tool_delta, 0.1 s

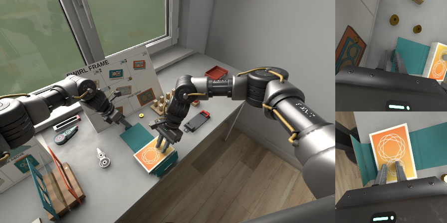R -28 602 344, -32 90 -30, -68 0 73, 24. L -204 613 484, 43 89 11, 67 -23 -71, 20. Base. Camera 640, 0 74 68, 100 0 0

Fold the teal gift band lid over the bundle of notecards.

R495501509500499501501 L497504509494500498500 B500500500
